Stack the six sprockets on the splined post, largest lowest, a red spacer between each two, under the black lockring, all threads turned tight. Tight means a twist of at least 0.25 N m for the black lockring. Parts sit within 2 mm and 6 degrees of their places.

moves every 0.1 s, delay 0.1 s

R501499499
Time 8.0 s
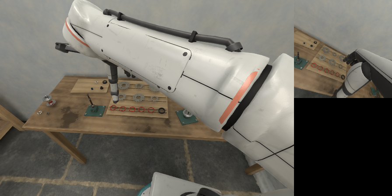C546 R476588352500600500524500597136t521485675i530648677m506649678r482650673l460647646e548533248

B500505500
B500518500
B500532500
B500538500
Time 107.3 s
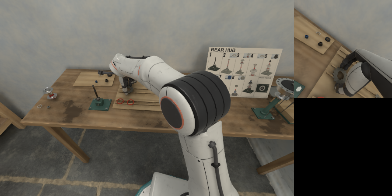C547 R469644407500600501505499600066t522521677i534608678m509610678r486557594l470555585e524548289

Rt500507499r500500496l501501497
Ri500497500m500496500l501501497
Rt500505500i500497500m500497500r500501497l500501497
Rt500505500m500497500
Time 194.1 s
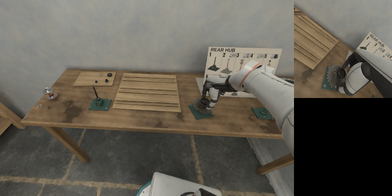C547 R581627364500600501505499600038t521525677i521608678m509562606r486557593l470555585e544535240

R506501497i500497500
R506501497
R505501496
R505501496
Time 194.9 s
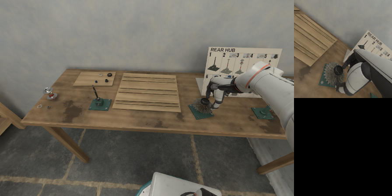C547 R586627362500600501505499600038t521525677i521608678m509562606r486557593l470555585e544535241

R504501494i501495499
R502501494
R501501493
R501501493
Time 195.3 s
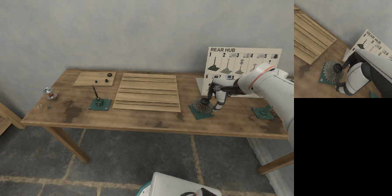C547 R587627360500600501505499600038t521525677i521606678m509562606r486557593l470555585e543535240

R501501494
R501501495
Ri501498500
hold
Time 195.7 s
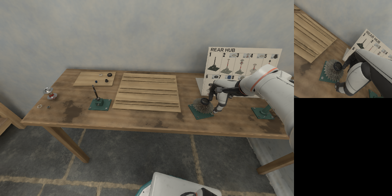C547 R588627358500600501505499600037t521525677i521606678m509562606r486557593l470555585e542535238

hold
R503494504i500498500
R505488509
R497489514i500500501
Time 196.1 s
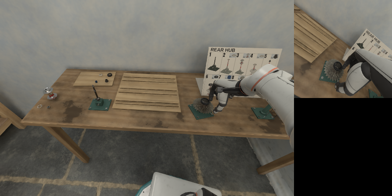C546 R588626359500600500505500600037t521525677i522605678m509562606r486557593l470555585e542535239

R485495517i500502501
R482503517i500502500
R485508514
R491512508
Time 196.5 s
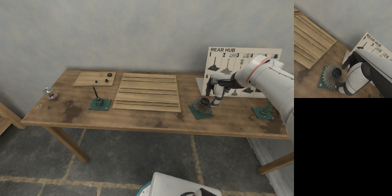C547 R584624365500600500505500600037t521525677i522607678m509562606r486557593l470555585e545535242

R497511502
R500506499
hold
hold
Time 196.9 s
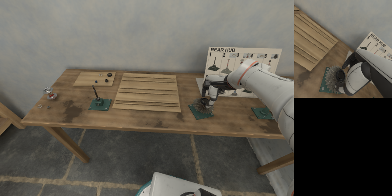C547 R581629368500600500505500600038t521525677i522607678m509562606r486557593l470555585e546534244

Rt500506500i500495500
hold
Rt500506500i500495500
Rt500505500i500495500
